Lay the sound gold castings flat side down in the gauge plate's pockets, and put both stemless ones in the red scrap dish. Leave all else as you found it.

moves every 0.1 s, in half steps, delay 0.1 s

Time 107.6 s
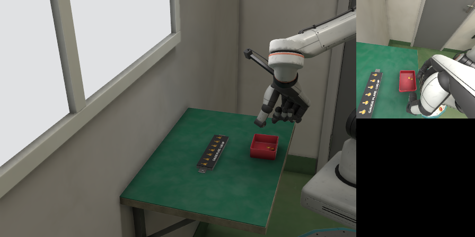C528 R562660542466594503567522570030t523531656i523602658m509562605r486557594l470556584e660580550

done
